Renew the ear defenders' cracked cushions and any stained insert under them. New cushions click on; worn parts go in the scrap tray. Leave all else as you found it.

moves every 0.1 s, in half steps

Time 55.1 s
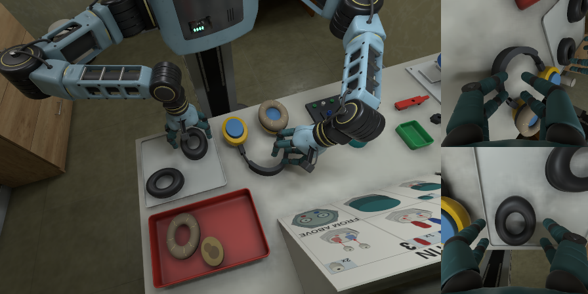C559 R458640343500600500403500476090t519447631i519553631m481553631r481446631e383573350 L525641325446582517426443535020t519518631i519482631m481482631r481518631e572588389

R498542501
R500540500
R501536502500500500500
R501524502
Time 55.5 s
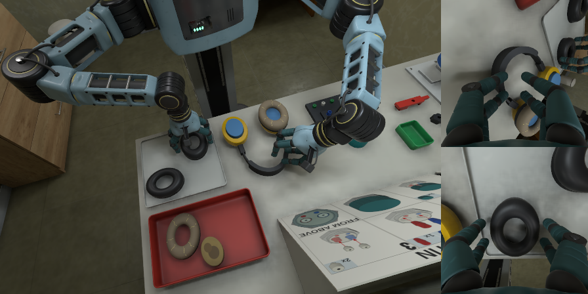C559 R458647343500600500403500476090t519447631i519553631m481553631r481446631e384576349 L525641325446582517426443535020t519518631i519482631m481482631r481518631e572588389

hold
Lm500477503
Rt500505500i500495500m500494500r500505500
Rt500511500i500489500m500488500r500511500
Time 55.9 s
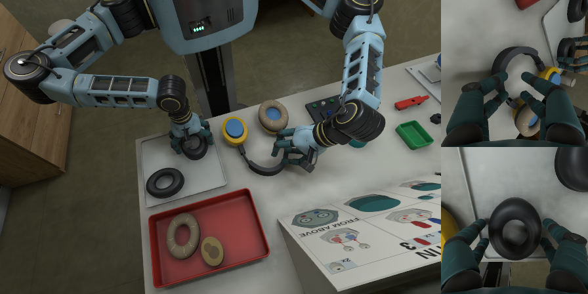C559 R458649343500600500403500476089t519448631i519553631m481552631r481447631e384576349 L525641325446582517426443535020t519518631i519482631m481482631r481518631e572588389

Rt500511500i500489500r500511500
Rt500506500i500495500m500496500r500505500
Rt500501500m500495500
hold
R500498500
R500488500
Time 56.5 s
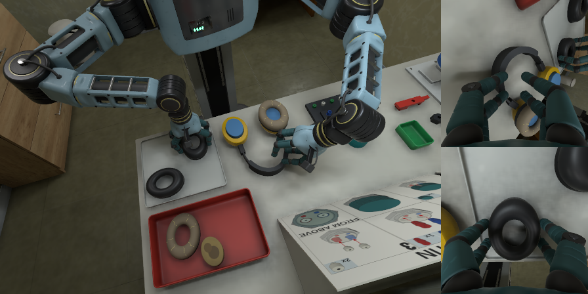C559 R458649343500600500403500476077t519453631i519547631m481546631r481453631e384576349 L525641325446582517426443535020t519518631i519482631m481482631r481518631e572588389

R501478502t500502500
R503464501m500497500
R503456501
R500454500
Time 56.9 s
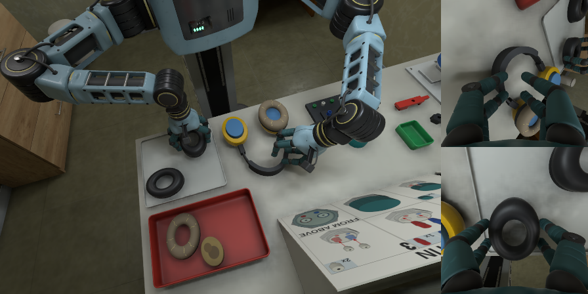C559 R458643343500600500403500476076t519454631i519546631m481546631r481453631e383574350 L525641325446582517426443535020t519518631i519482631m481482631r481518631e572588389

R500456500m500497501
R500470500
hold
hold
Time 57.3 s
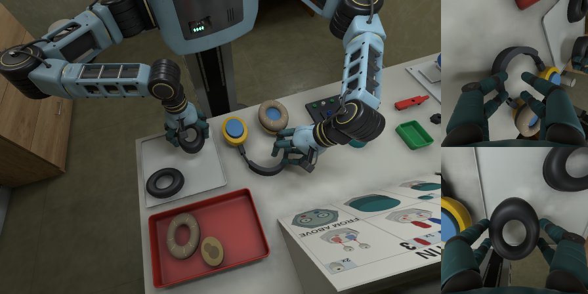C559 R458638343500600500403500476076t519454631i519546631m481545632r481453631e383573350 L525641325446582517426443535020t519518631i519482631m481482631r481518631e572588389

Rm500498500
R501500502
R503496503
R515478504
R531458506e530472484
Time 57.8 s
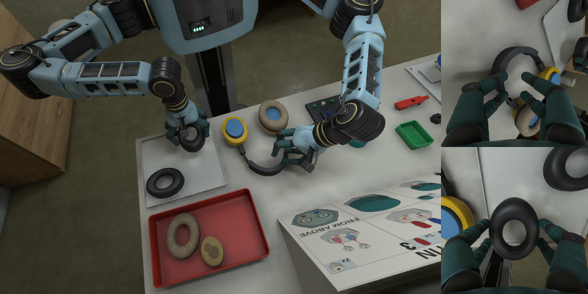C559 R459635343500600500403500476076t519454631i519546631m481545632r481453631e383572350 L525641325446582517426443535020t519518631i519482631m481482631r481518631e572588389

R565450513500498500500e562464468
R594456519500494500500t500504500i500495500m500495500r500505500
R615474523500492500500
R623490526500492500500r500505500
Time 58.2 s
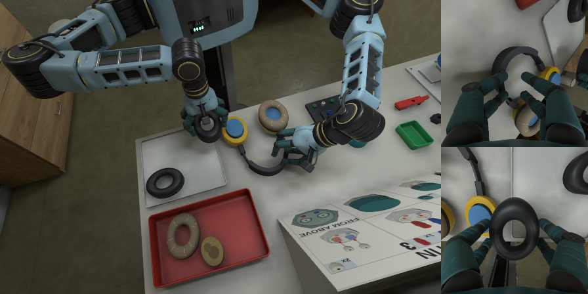C559 R475629346499600500404499473074t519455631i519545631m481545631r481454631e397566343 L525641325446582517426443535020t519518631i519482631m481482631r481518631e572588389

R616504525502492499500m500495500
R600514523501494497500
R566530514
R532542508
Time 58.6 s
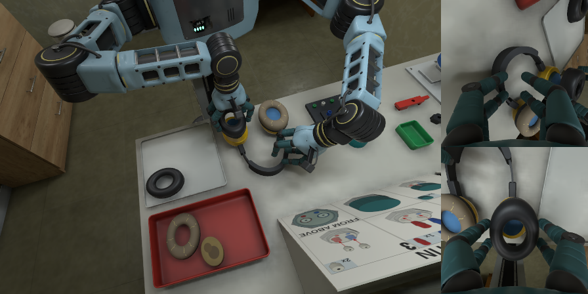C559 R491632350499600500405499470073t519456631i519544631m481544631r481455631e416567339 L525641325445582517426443535020t519518631i519482631m481482631r481518631e572588389

R510546502
R500544500
R500536500
R500530500
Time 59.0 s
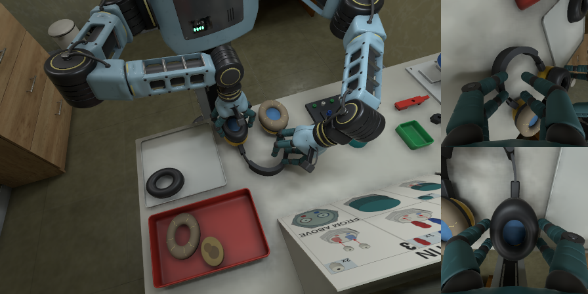C559 R492639350500600500405500470072t519456631i519544631m481544631r481455631e418570338 L525641325445582517426443535020t519518631i519482631m481482631r481518631e572588389

R500518500
hold
hold
hold
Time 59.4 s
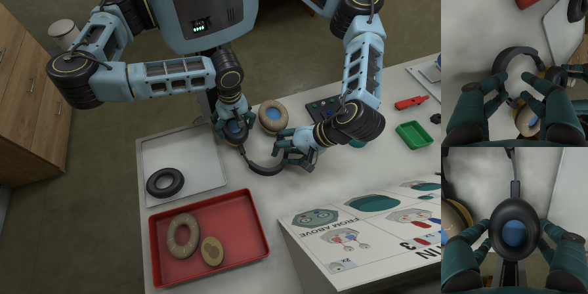C559 R492641350500600500405500470075t519454631i519546631m481546631r481454631e418571338 L525641325445582517426443535020t519518631i519482631m481482631r481518631e572588389

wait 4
R500502500
hold
hold
R500506500t500513500i500482500m500481499r500518500
R500510500t500524498i500465496m500465495r500535496
R500516500t500535494i500450487m500449486r500550487
R500520500i500450487r500550487
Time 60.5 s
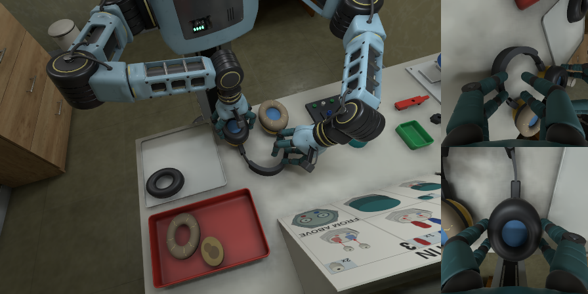C559 R492641350500600500405500470075t519455630i519546631m481546631r481454631e418572338 L525641325445582517426443536020t519518631i519482631m481482631r481518631e572588389

R500524500i500449486m500449485
R499526498
R499526498
hold
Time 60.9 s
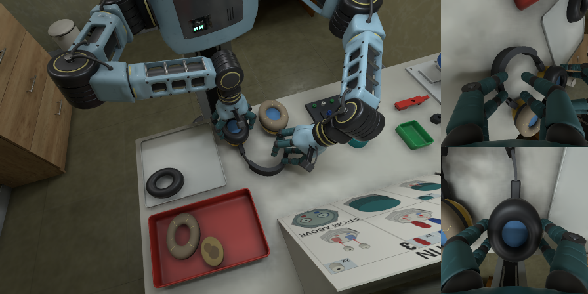C559 R492642350500600500405500470075t519455630i519546631m481546631r481454631e418572338 L525640325445582517426443536020t519518631i519482631m481481631r481518631e571588389

Lm500478504
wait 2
R499514498t499527497i500458492m500457491r500541492
R499506498t499522499i500466496m500465495r500533496 Lm500478503
R499496498t499518499i500471497m500471496r500528497e498490501 Lm500478503
R499488498t500516500i500475498m500475498r500524498
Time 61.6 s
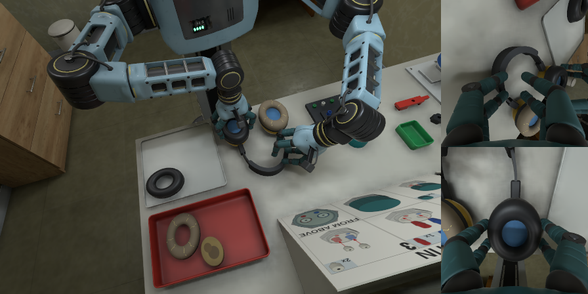C559 R492641350500600500405500470076t519454630i519547631m481546631r481454631e418572338 L525641325445582517426443536020t519518631i519482631m481482631r481518631e571588389

R500488500t500514500i500479499m500478499r500521499
Rt500513500i500481499m500480499r500519499
R501494502t500512501i500483500m500481500r500518500
Ri500484500m500483500r500517500
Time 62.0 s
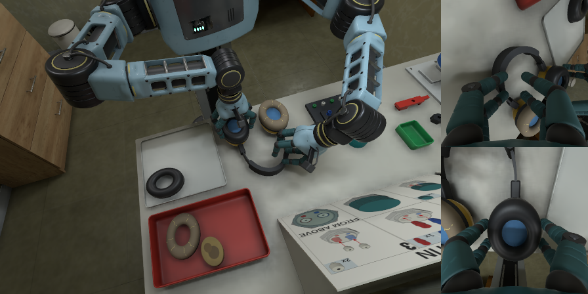C559 R492640350500600500405500470077t519454631i519547631m481546631r481453631e418570338 L525641324445582517426443535020t519518631i519482631m481482631r481518631e572588389

Rt500511500r500516500
Rt500510500i500485500m500484500r500515500
R498504501
R498510501t500508500i500489500m500488500r500511500
R500510500t500503500i500496500m500496500r500504500
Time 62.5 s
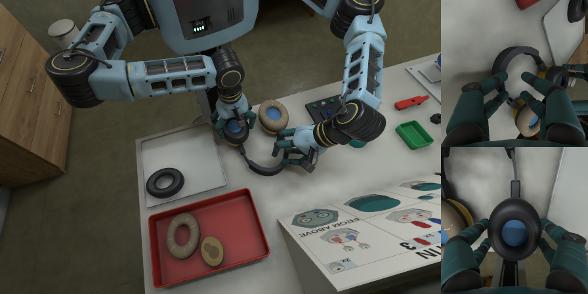C559 R492641350500600500405500470077t519454631i519547631m481547631r481453631e418571338 L525641324445582517426443535020t519518631i519482631m481482631r481518631e572588389

R500508500t500499500i500501500m500501500r500499500
Rt500497500i500503500m500503500r500497500 Lm500477503
R500500500t500495500i500505500m500504500r500495500
R500478500t500494500i500506500m500506500r500494500
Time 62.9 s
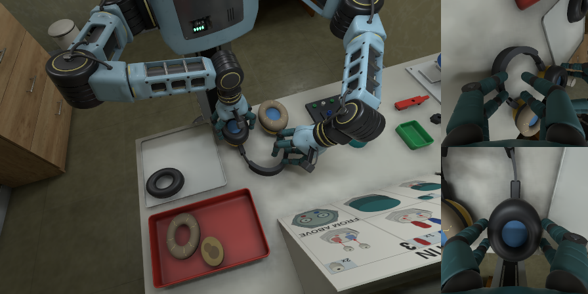C559 R492642350500600500405500470083t519451631i519550631m481550631r481450631e418571338 L525641325445582517426443535020t519518631i519482631m481482631r481518631e572588389

R505452502i500504500m500504500r500496500
R528434509
R556430517
R584448526t499500500
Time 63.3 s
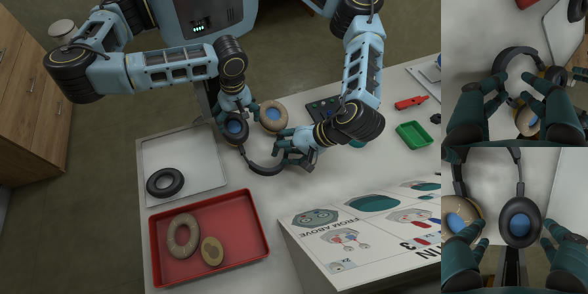C559 R496632351500600500405500470091t519446631i519554631m481553631r481447631e421567338 L525641325446582517426443535020t519518631i519482631m481482631r481518631e572588389

R604472532500502500500 Lm500477503
R614490534500504500500
R610500534
R589510528
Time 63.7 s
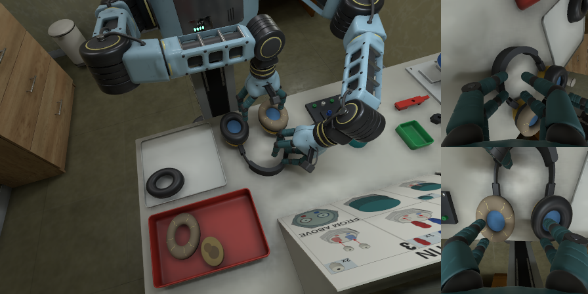C559 R515628356499600500404499472091t518446631i519554631m481553631r481447631e441566341 L525641325445582517426443535020t519518631i519482631m481482631r481518631e572588389

R564518520
R535516510
hold
hold
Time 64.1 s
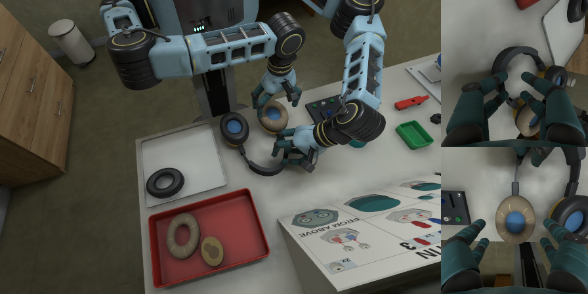C559 R523630359499600500404499472091t518446631i519554631m481553631r481447631e449568344 L525641325445582517426443535020t519518631i519482631m481482631r481518631e572588389

hold
Lm500476504
R498504501
R498516501500502500500
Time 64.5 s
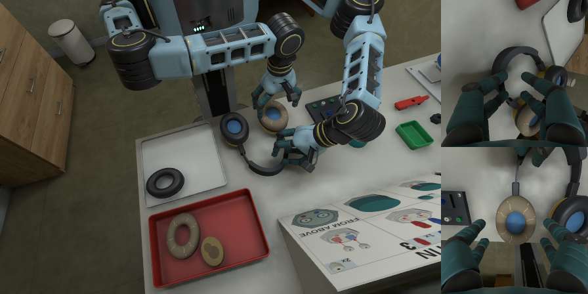C559 R523631359500600500404500472091t518446631i519554631m481553631r481447631e449568343 L525641325445582517426443535020t519518631i519482631m481482631r481518631e572588389

R499530498
R499540498499502498500 L499512503m500476503
R499542498 L499514503
R498540501 L499516503
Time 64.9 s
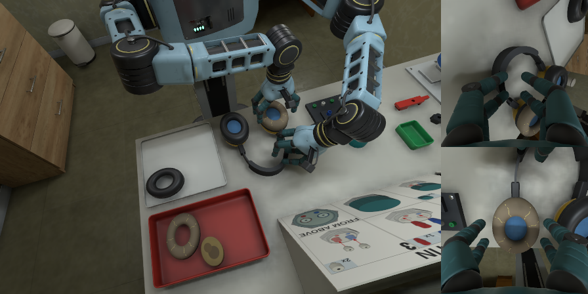C559 R523638359500600500404500473091t518446631i519554631m481553631r481447631e449571343 L525641324445582517426443535020t519518631i519482631m481483631r481518631e572588389

R498536501
R500524500 L497516503m500474504
hold
Lm500473504
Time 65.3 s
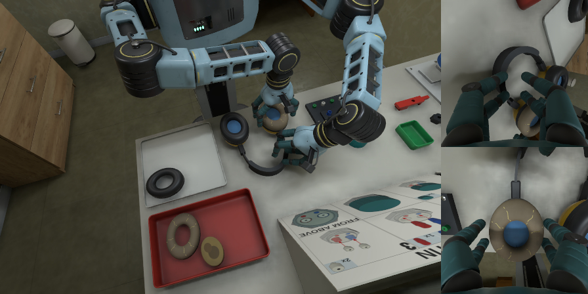C559 R523641359500600500404500473091t518446631i519554631m481553631r481447631e449573343 L525641324445582517426443535020t519518631i519482631m481484630r481518631e571588389

Rt500506500i500494500m500494500r500506500
Rt500512500i500487500m500488500r500512500 Lm500472504
Rt500512500m500488500r500512500
Rt500501500i500497500m500497500r500502500 Lm500471504
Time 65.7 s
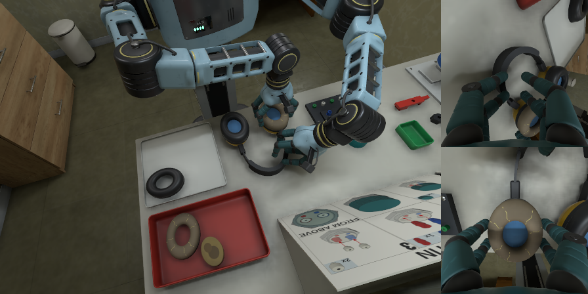C559 R523642359500600500404500473077t518454631i519548631m481548631r481454631e449573343 L525641324446582517426443536020t519518631i519482631m481484630r481518631e571588389

Rt500508501i500483501m500483501r500515501
Rt500519499i500468497m500468497r500530497 Lm500470504
R500498500t500525497i500460494m500460494r500538494
R500492500
R499484498m500460494 Lm500469504
R501476497t500523498
R500472496i500460494 Lm500468504
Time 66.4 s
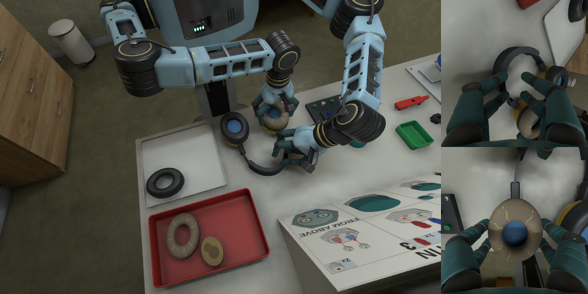C559 R523639358500600500404500473076t519455631i519547631m481547631r481455632e449572343 L525641324446582517426443535020t519518631i519482631m481484630r481518631e571588389

R500472496
R499466494 L496514502m500468504
R501460493 L496512502m500467504
R502456495 L496508502
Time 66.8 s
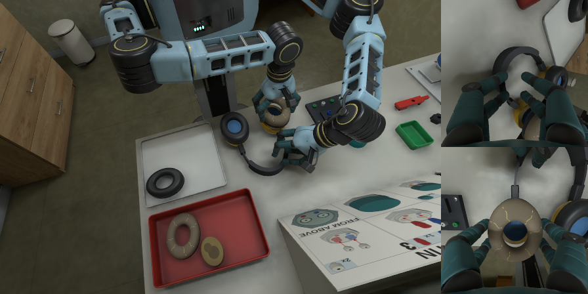C559 R523634357501600500404501473075t519455631i519547631m481547631r481455632e448569343 L525641324446582517426443535020t519518631i519482631m481483631r481518631e571588389

R500468496 Lm500467503
hold
hold
hold
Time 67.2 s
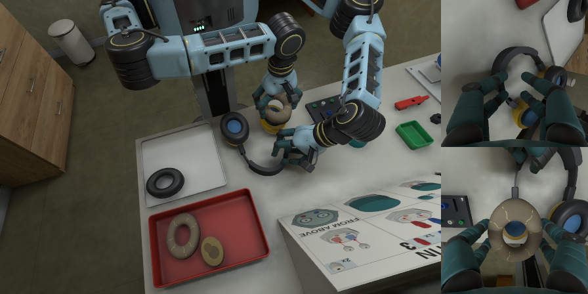C559 R523629357501600500404500473075t519455631i519547631m481547631r481455632e448568343 L525640325445582517426443535020t519518631i519482631m481482631r481518631e571588389

hold
R473500488t500518499i500468497m500468497r500530497
R445498474500498500500t500515500i500473498m500473498r500525498e446492482
R415498453498496501500t500512500i500477499m500477499r500521499e415488477
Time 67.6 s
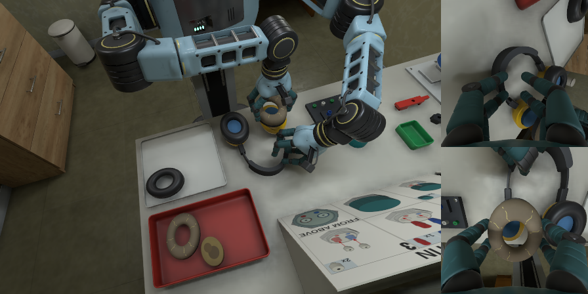C559 R518629354501600499404501472076t519455631i519547631m481547631r481454632e444567342 L525640325445582517426443535020t519518631i519482631m481482631r481518631e571588389

R401496435498494501500t500511500i500480499m500479499r500518499
R400496418498494501500t500510500i500482500m500482500r500517499
R405498405498494501500t500509500i500483500m500483500r500515500 Lm500469502
R416498391498494501500t500508500i500484500m500484500r500515500
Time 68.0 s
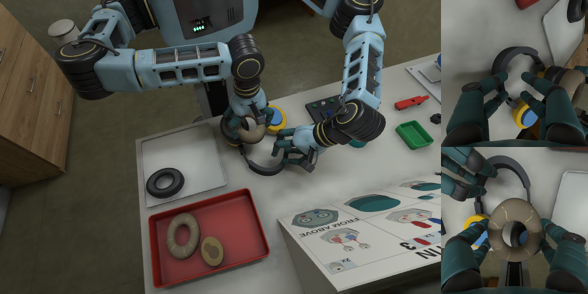C559 R501629340501600498405501469077t519454631i519547631m481547631r481454632e426566339 L525640325445582517426443535020t519518631i519482631m481482631r481518631e571588389

R430498382498492501500i500485500m500485500r500514500
R444496376498492501500i500486500m500486500r500513500
R455496371498492501500
R465496367496492502500t500508500
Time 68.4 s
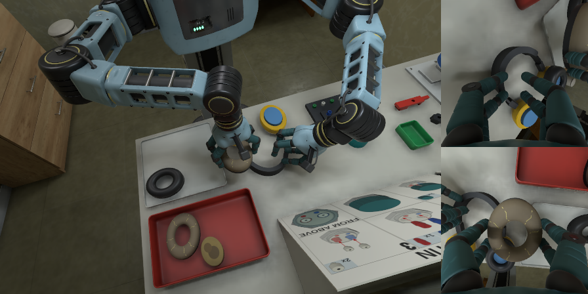C559 R491628318502600498407501464077t519454631i519547631m481547631r481454632e417568338 L525640325446582517426443535020t519518631i519482631m481481631r481518631e571588389

R470496364496492500500i500487500m500487500 Lm500470502
R473496365496494500500
R473498365496494500500t500507500r501512500
R474504369496492500500
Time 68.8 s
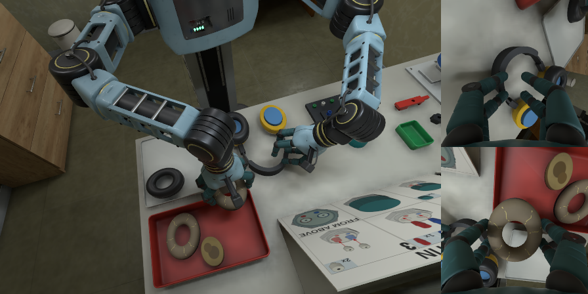C559 R486628294502600497408501460077t519454631i519547631m481547631r481453631e421570338 L525640325446582518426443535020t519518631i519482631m481482631r481518631e571588389

R478518378496492500500
R488548415
R500576456 Lm500470502
R505584487
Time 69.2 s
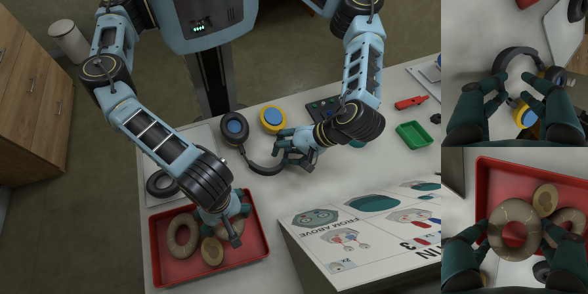C559 R484636280502600497410501457077t519454631i519547631m481547631r481453631e431575338 L525641325446582518426443535020t519518631i519482631m481482631r481518631e571588389

R506578499496500500500
R506564504 Lm500470502
R506550504t500506501i501491501m501491501r501509501
R503530503t500502500i500497500m500497500r500503500
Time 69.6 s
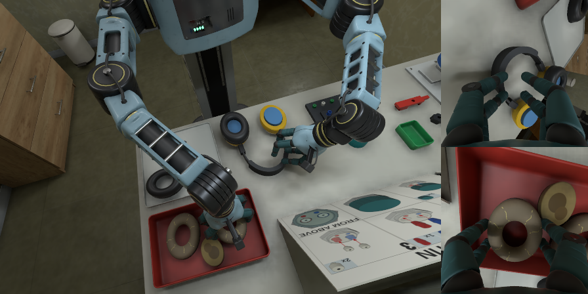C559 R485646280502600495410500457078t519454631i519548631m481548631r481453632e432581338 L525640325445582517426443535020t519518631i519482631m481481631r481518631e571588389

Rt500499500i500501500m500501500r500499500
Rt500496500i500502501m500503500r500497500 Lm500472502
Rt500495500i500504501m500504500r500495500
Rt500492500i500506501m500507500r500492500
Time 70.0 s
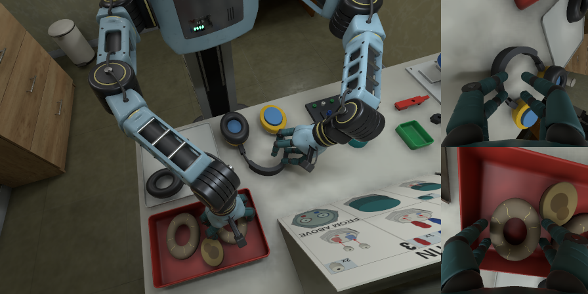C559 R486646281501600493410498457085t519449631i519551630m481551631r481450632e432581338 L525640325445582517426443535020t519518631i519482631m481481631r481518631e571588389

Rt500495500i500507501m500504500r500495500 L500512500m500472503
Ri500507501 Lm500473503
hold
hold
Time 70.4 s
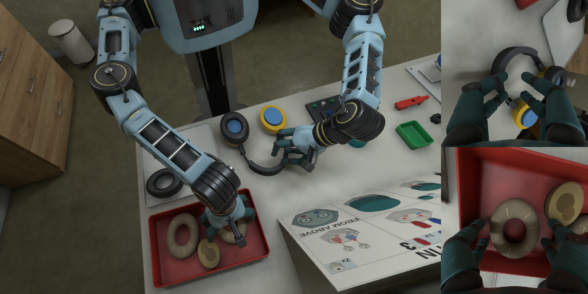C559 R486647280501600493410498457100t519445631i519562630m481555631r481446632e433581338 L525640325445582517426443535020t519518631i519482631m481481631r481518631e571588389

Ri500497502
Ri500494502 Lm500473503
Ri500491502
Ri500489503
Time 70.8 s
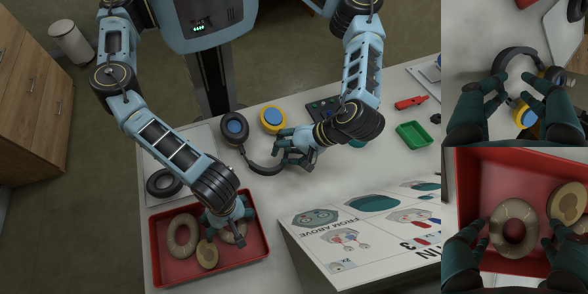C559 R485647280501600493410498457101t519445631i519563630m481555631r481446632e432581338 L525640325445582517426443535020t519518631i519482631m481481631r481518631e571588389

Ri500488503 Lm500474503
R498506501i500487503
R500484500i500485503
R499456503i500484503
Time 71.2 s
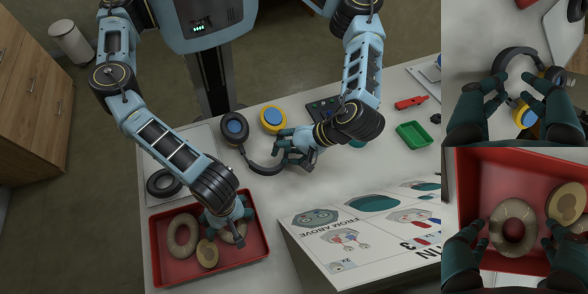C559 R485646280501600494410498457092t519445631i519554632m481555631r481446632e432581338 L525641325445582517426443535020t519518631i519482631m481481631r481518631e571588389

R494422507 Lm500474504
R483400512501504497500t500501500i500500499m500499500 Lm500474504
R468416521502528499500t500505501i500499500m500493501r500506501e452450500
R452446530504556498500t500501500i500506499m500499500r500501500e436464500
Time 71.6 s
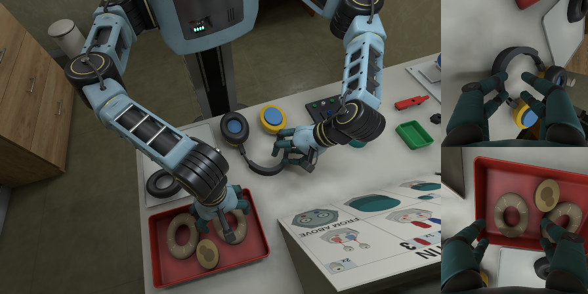C559 R482631283502600494406500466085t519448632i519549632m481552632r481448632e426573338 L525641325445582517426443535020t519518631i519482631m481482631r481518631e572588389

R437476541505576498500r500500499e420476503
R427492548505582498500
R422502550504584500500
R420504551504584500500
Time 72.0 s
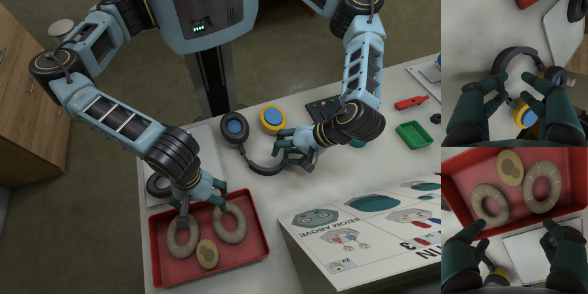C559 R469629290501600495401502514090t519447631i519553631m481553631r481447631e410570339 L525640325445582517426443535020t519518631i519482631m481482631r481518631e572588389

R420504551506584499500
R420504551505586498500 Lm500474503
R420504551506586499500
R420506551506584499500
